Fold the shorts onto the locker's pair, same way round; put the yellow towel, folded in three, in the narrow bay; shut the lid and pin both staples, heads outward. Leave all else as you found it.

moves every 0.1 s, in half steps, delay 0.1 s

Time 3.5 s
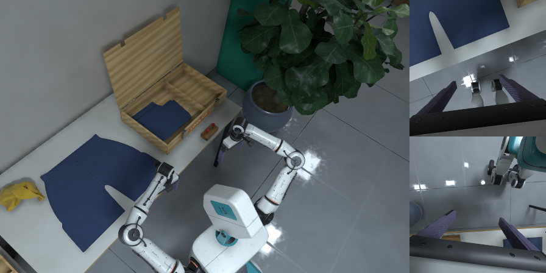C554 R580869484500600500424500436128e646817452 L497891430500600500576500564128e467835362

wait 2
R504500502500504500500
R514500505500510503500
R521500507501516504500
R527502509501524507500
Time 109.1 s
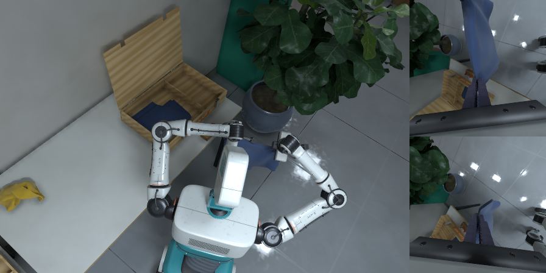C554 R629826468511588546482547414007e675801395 L575826479511588546483547413005e494779454

R497498500 L498500501 B500500489
L496500501 B501500498
R498498501 B505500509
B510500520
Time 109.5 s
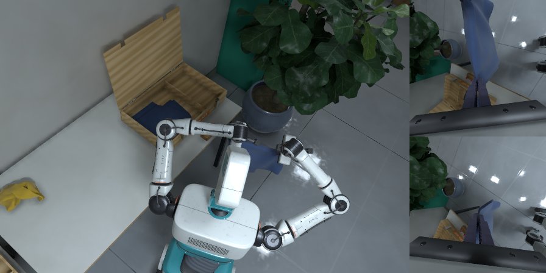C554 R632826466512588546480547414007e676801393 L578826478512588545480547414005e495779455

B516500530
R500502503 B522501540
B527501549
R497500502 L497500502 B531502557
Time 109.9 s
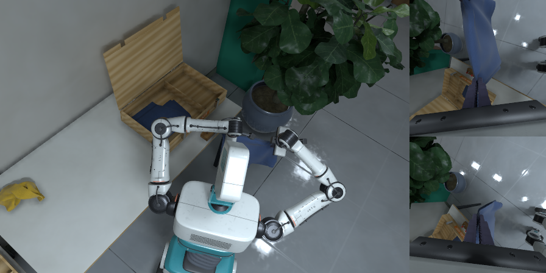C554 R625826479508588547488547413007e674801410 L569826487509588546488547413005e489779456

B535502563
B538502569
R498500501 B540503573
R498500501500498500500 B541503576
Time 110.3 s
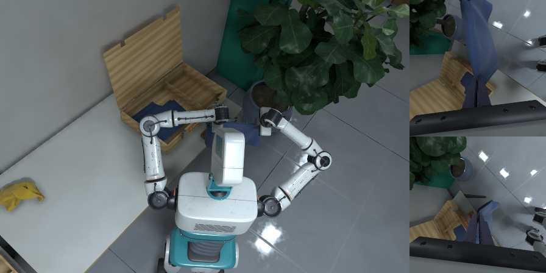C554 R601826511498588547507547412007e662801460 L545826506498588547508547412005e472779458

B541503577
R500498500502500499500 L497498500500498500500 B541503577
L499498498 B541503575
B539503572
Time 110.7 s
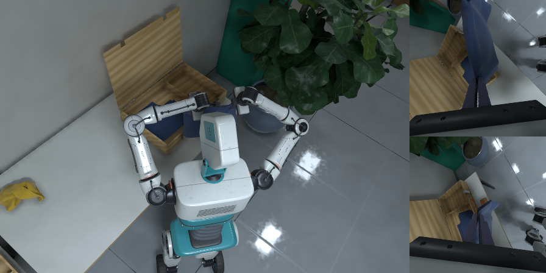C554 R572826534488588546526547416007e647801493 L519826518488588545526547416005e459779456

B536502567
B532502560
B528501553
B524501545
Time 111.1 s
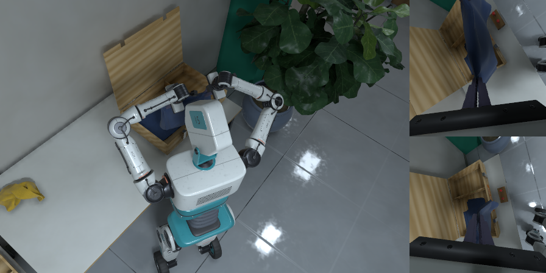C554 R536826553478588542544547424007e616801532 L488826525478588541545547424005e443779451

R503498498 L502498499 B520501535
B514500525
B508500515
R506498498 L504498499
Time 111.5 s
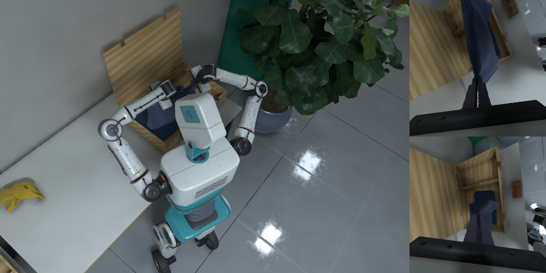C554 R520826558474588539552547429007e603801543 L474827526474588539552547429005e438779448

hold
hold
hold
R498500501
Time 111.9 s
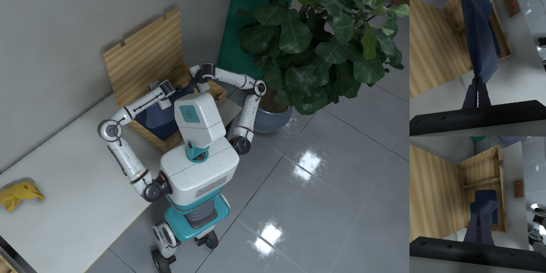C554 R520826558474588539552547429007e604801543 L475826526474588539552547429005e438779448

hold
hold
hold
hold
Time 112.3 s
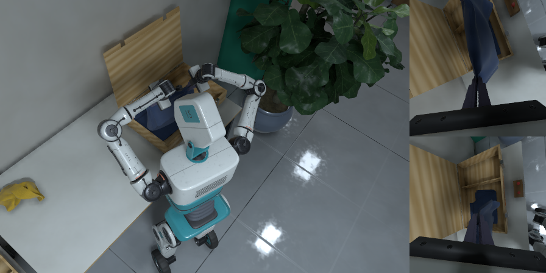C554 R520826558474588539552547429007e603801543 L474826526474588539552547429005e438779448

hold
hold
hold
hold
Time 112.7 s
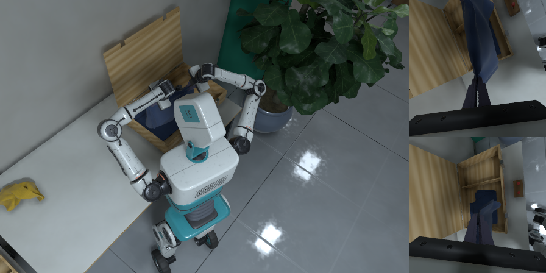C554 R520826558474588539552547429007e603801543 L474826526474588539552547429005e438779448

hold
hold
hold
hold
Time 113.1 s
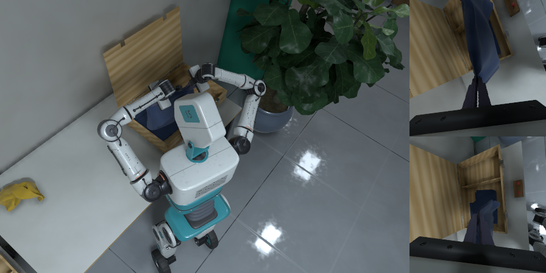C554 R520826558474588539552547429007e603801543 L474826526474588539552547429005e438779448

hold
hold
hold
hold
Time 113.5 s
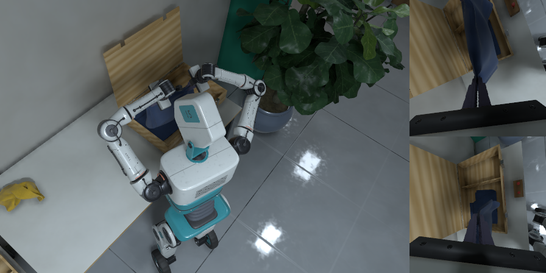C554 R520826558474588539552547429007e603801543 L474826526474588539552547429005e438779448

hold
hold
hold
hold
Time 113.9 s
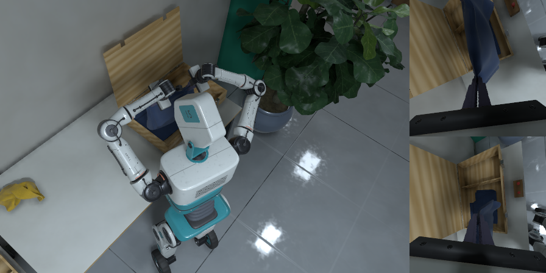C554 R520826558474588539552547429007e603801543 L474826526474588539552547429005e438779448

hold
hold
hold
hold
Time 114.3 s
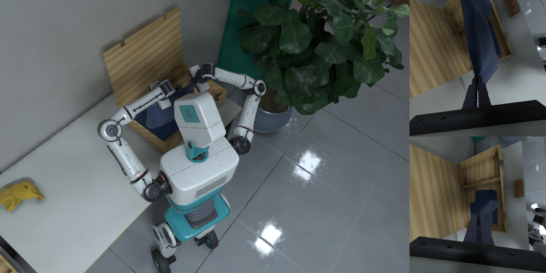C554 R520826558474588539552547429007e603801543 L474826526474588539552547429005e438779448

hold
hold
hold
hold
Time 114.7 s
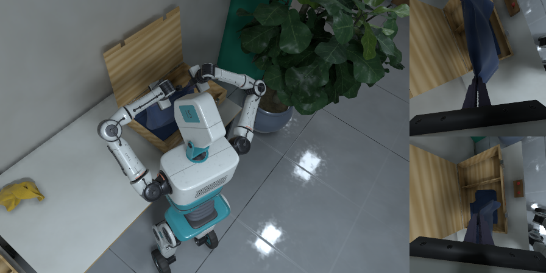C554 R520826558474588539552547429007e603801543 L474826526474588539552547429005e438779448

hold
hold
hold
hold
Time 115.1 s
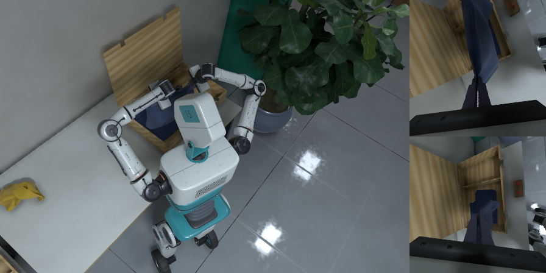C554 R520826558474588539552547429007e603801543 L474826526474588539552547429005e438779448

hold
hold
hold
hold
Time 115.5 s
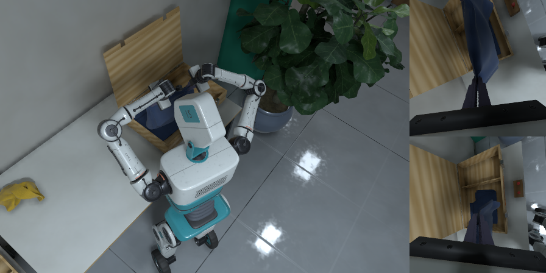C554 R520826558474588539552547429007e603801543 L474826526474588539552547429005e438779448

hold
R500500503 L501500502
R497500512 L500500510501498502500
R495500527503498500500 L499500521
R492500542504494502500 L499500534503496500500
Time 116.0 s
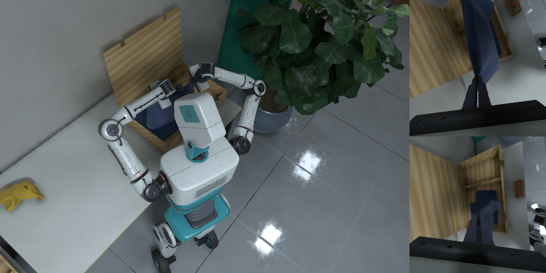C554 R519826561473588540552548430007e603802544 L474827528473588539553547429005e440780450

R491500553505494503500 L497500545506494501500
R490502559505494503500 L495500549507494502500
R488502560505494503500 L497502548505494503500
R487504558505494503500 L496502547504494502500
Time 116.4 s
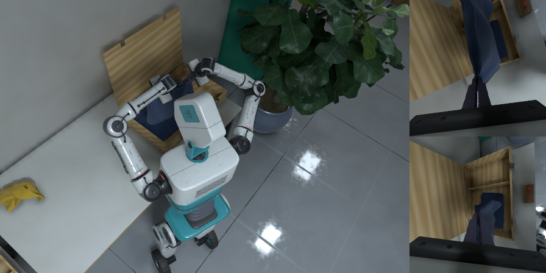C554 R517827574469586541554551434007e603805545 L473827538470586540555550433005e444781456

R486504557507494502500 L494504548506494501500
R484504558507494502500 L493504549507494502500e522504518
R483504556505494503500 L491504547507494502500
R482506555507494505500 L490504546507494502500
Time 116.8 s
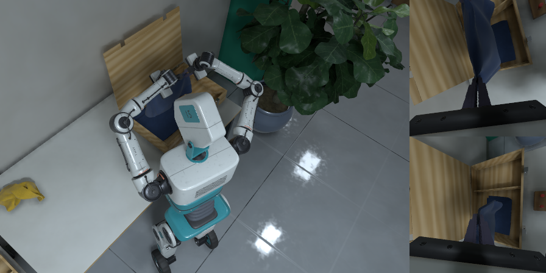C554 R513828587466584542556554438007e601807546 L472828549467585542558553438005e450783461

R476508554508492504500 L486508544507494502500
R474508554508492504500 L482508542507492502500
R470508549508492504500 L478508540508492504500
R466510547509492505500 L474512538508492504500
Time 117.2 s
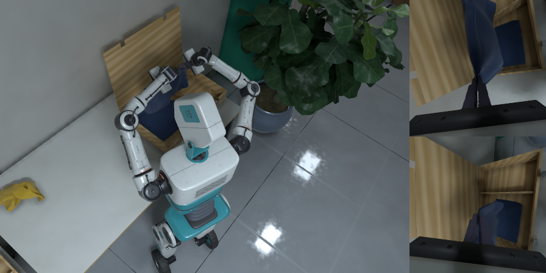C554 R508830597461581544558558443007e599809547 L469830558464583543560556442005e453785465

R459514542508494507500 L470514533507492505500
R460520539508494507500e481508505 L468518530507494505500
R462524535508496507500 L468524527507496505500
R463528531508496507500 L470530526505496506500e500514510
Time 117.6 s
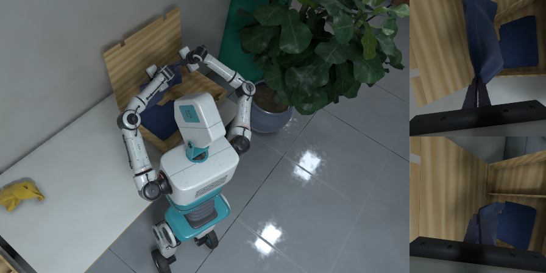C554 R498835607455577546558564450007e592812549 L461835566459579545560561448005e454790469

R462534530507496505500 L471534525505496506500e501514512
R467538529505496506500 L473538524504496505500e499520511
R468540527505496506500 L473538521504496505500e499522511
R472536522507498505500 L476534519504496505500e500518510
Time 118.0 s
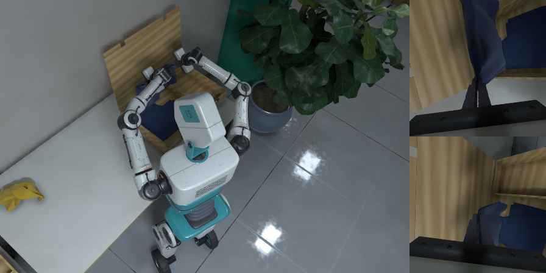C554 R491842613451574547557568453007e589815550 L455842571454577545559564451005e454793472

R478528517505498503500 L481530515504496505500
R486520511 L485520510
R491514507502498503500 L492514506
R495506504 L495506504501498502500
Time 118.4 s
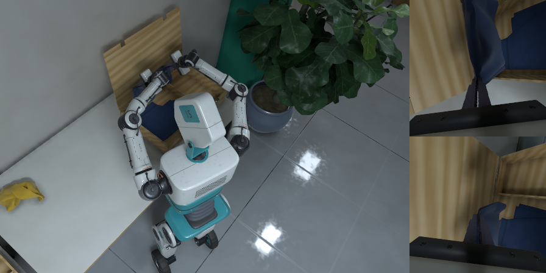C554 R487848617449571548556570456007e586819551 L451848574452575545559566453005e454797474

hold
hold
L500498497
hold
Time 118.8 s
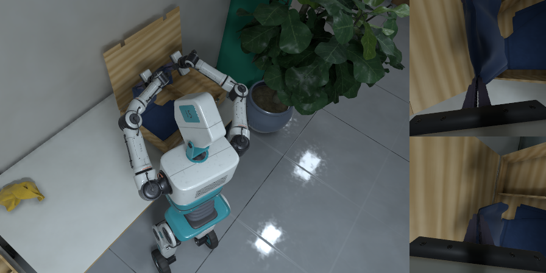C554 R486849617448571548556570456007e586820551 L451849574451574545559567454005e455798474

hold
hold
R500498500
hold
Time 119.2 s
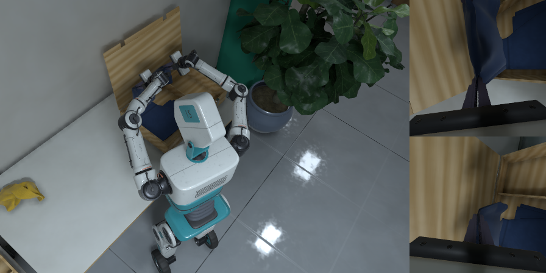C554 R486849617448571548556570456007e586820551 L451849574451574545559567454005e455798474

L502498499
hold
hold
hold
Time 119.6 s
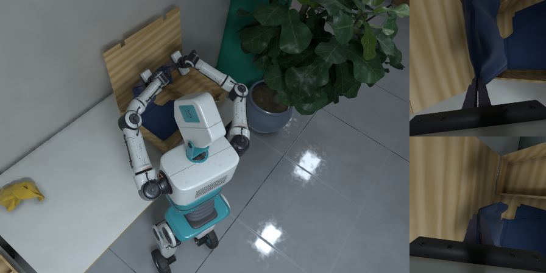C554 R486849617448571548556570456007e586820551 L451849574451574545559567454005e455798474

hold
L500498500
hold
hold
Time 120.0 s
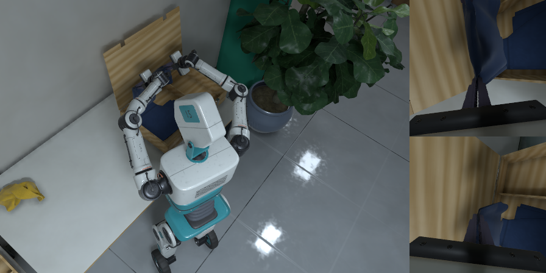C554 R486849617448571548556570456007e586820551 L451849574451574545559567454005e455798474

hold
L499500498
R498506497 L498508497
R495516494 L495516494
R494528492 L494528489
R493536491 L493536488502498499500
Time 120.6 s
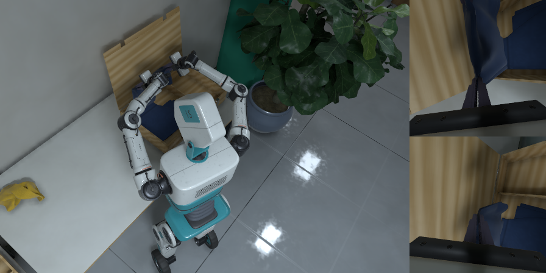C554 R486851616448571548556571457007e586821551 L450851573451574545558567454005e452799473

R493542491 L494538489
R496540495503498500500 L498540491
R500540497502498499500 L501540494
R503540500 L503542498
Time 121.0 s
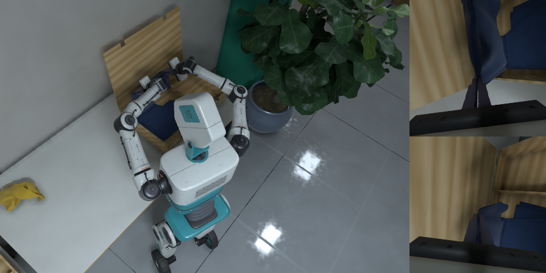C554 R484860614448571548557571457007e587825552 L449860571451574545559567455005e449802473

R503542500499500498500 L504542499500498500500e502514506
R504542499499500498500 L506542498e505512506
R506540498499500498500 L508540497499500498500e502514506
R509540495498498497500 L509540495e499516506
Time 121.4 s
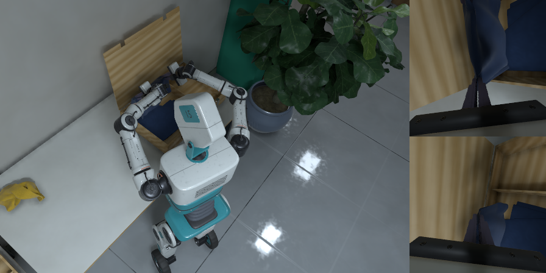C554 R485869614449572547557570457007e588828552 L450869571451574545560567455004e450804475

R512538493498498497500 L512538493500498497500e499514506
R518536491498500497500 L519534488500498497500e499514506
R525528486498500497500 L525526483498500497500e502506503
R530522479498500497500 L530522479
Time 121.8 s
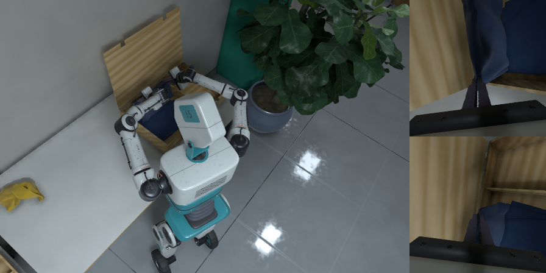C554 R488878613450574545559567456007e591832551 L454878569452576544561565455004e450808476

R531518478496500495500 L531518478498500497500
R531518478496500495500 L533520477
R530522479496500495500 L531522478496500495500
R530526479495500494500 L530524479495500497500
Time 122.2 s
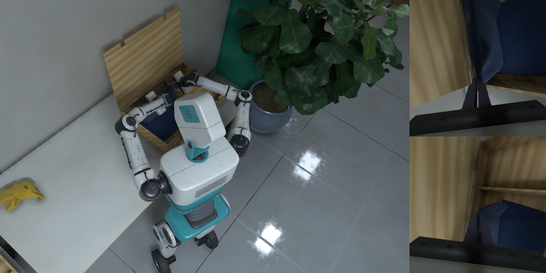C554 R495883608452576543561564454007e598833551 L461883564454578543562563453004e450808476

R528528481495500494500 L530526479496498495500
R526528482495500494500 L528528481496498495500
R525526483496500495500 L523524484496500495500
R520522487496500495500 L517522486496500495500
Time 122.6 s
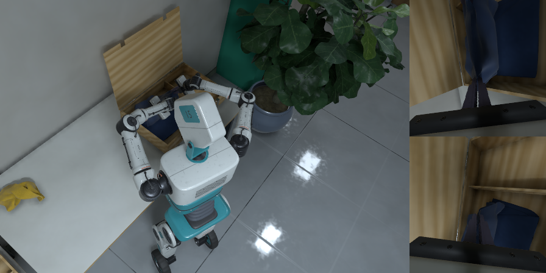C554 R501889604456580541564560452007e602834550 L467889560456580540564559452004e451811478

R514516492 L513516490e504500502
R508510494 L509510493499500498500
R505504496499500498500
hold
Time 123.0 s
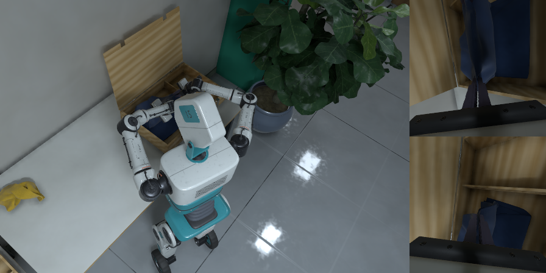C554 R504892602457581540565558451007e603835549 L470892558458582539565557451004e452811478

L500500500
hold
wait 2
R506500495499500498500 L506500495
R515500490 L514500489499500498500
